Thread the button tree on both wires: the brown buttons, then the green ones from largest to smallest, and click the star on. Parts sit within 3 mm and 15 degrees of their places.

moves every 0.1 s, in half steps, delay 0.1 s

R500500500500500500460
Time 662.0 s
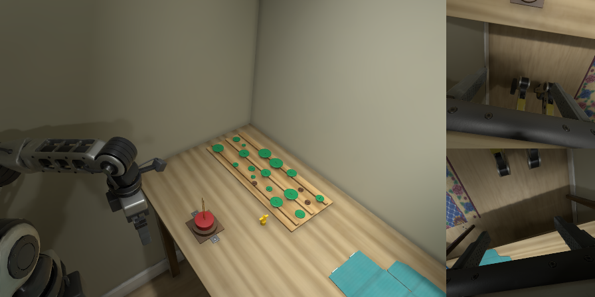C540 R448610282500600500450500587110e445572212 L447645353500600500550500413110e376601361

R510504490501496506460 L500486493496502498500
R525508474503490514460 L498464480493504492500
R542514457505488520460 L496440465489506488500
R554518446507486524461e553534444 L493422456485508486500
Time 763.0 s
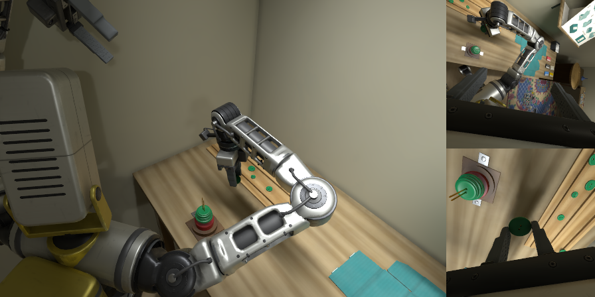C540 R506650393514599496534499594037e543610340 L450545372568570480541441431110e376568378

R423494450498504501500
R434502457498504501500e486476508
R445506465e486478508
R456508472
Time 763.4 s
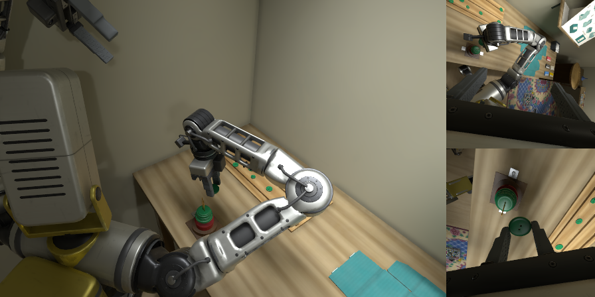C540 R491649383514599495537499593037e540605342 L450545372568571480541441431110e376568378

R468508479
R484506488
hold
hold
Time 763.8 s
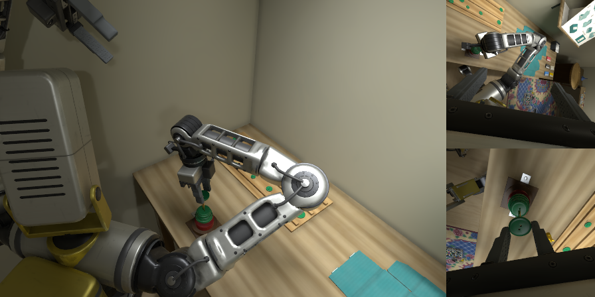C540 R485651379513599495537500593037e539602343 L450545372568570480541441431110e376568378

hold
R498506501
R498512501
R499516503
R501516502
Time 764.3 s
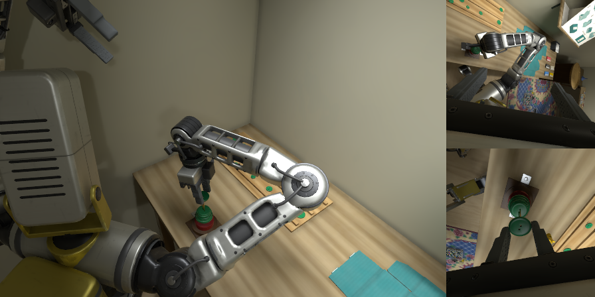C540 R485652379513599494537500593037e539603344 L450545372568570480541441431110e376568378

R500516500
R499518498
R500526500
R500534500
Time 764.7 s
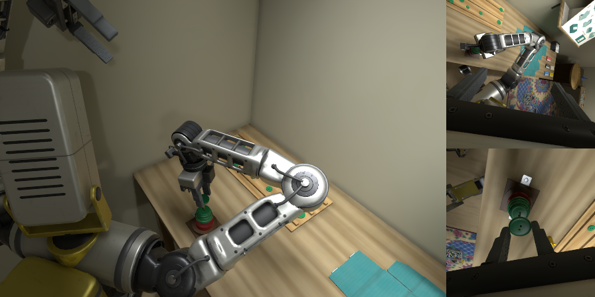C540 R485656379513599495537500593037e539604345 L450545372568570480541441431110e376568378

R500538500
R500536500
R500528500
R500520500e502502499
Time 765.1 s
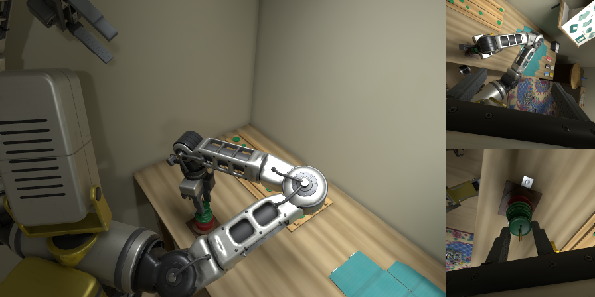C540 R485663379513599494537500593037e540608346 L450545372568570480541441431110e376568378

hold
R500502500
hold
hold
R500500500500500500510
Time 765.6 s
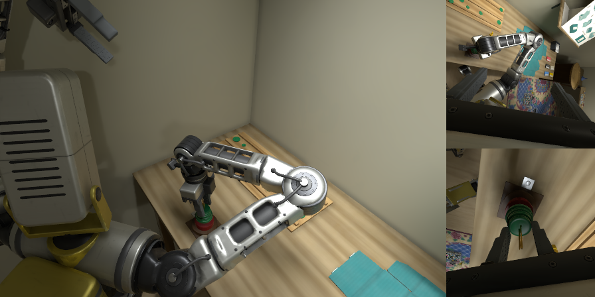C540 R485666379513599495537500593037e540608346 L450545372568570480541441431110e376568378

R500500500500500500505
hold
hold
R500482500
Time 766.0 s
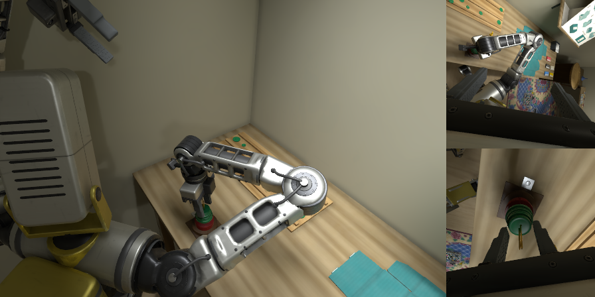C540 R485666379513599495537500593042e540608346 L450545372568570480541441431110e376568378

R500452500
R503426505501502502500
R511414512501506502500
R527430531502516503500
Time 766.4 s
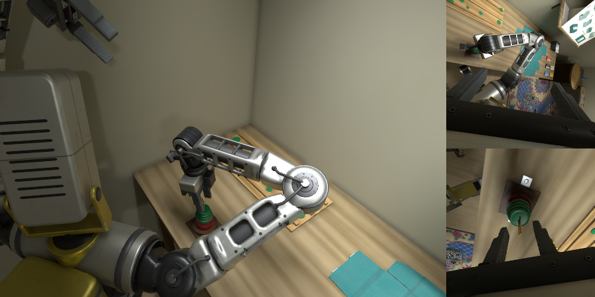C540 R486657380513599495538500593042e540605344 L450545372568570480541441431110e376568378

R548462556504530507500e505500488
R565492573506544510500e511514491
R568510579510554513500e515524494
R568520579511562512500e513524495
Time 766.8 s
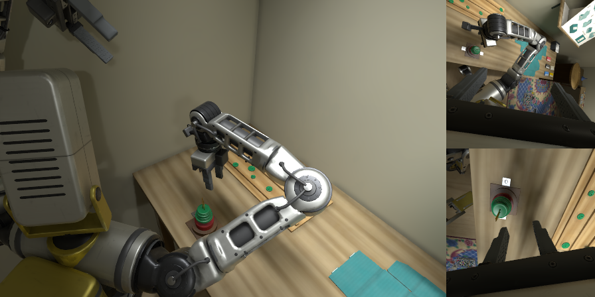C540 R495647390506600496556500583042e541605342 L450545372568570480541441431110e376568378

R566526580516568512500e511520496
R564528576518570511500
R563528574518572508500
R560528574521572504500
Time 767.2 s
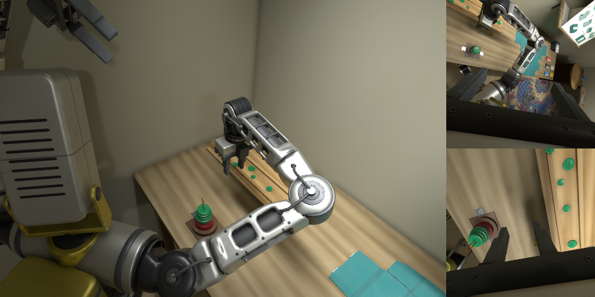C540 R509652407497600505588500547042e543609341 L450545372568570480541441431110e376568378

R560526572523572503500
R561526571523572501500
R562526573521570497500
R563526574520570495500e486498529
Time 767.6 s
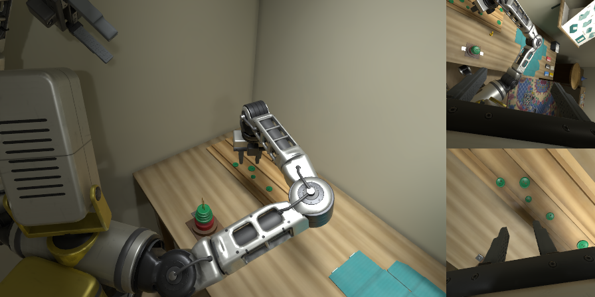C540 R522657422501598521600500495042e544613343 L450545372568570480541441431110e376568378

R566526575521572493500
R567524577519570489500
R567526577518566487500
R565528573515560487500
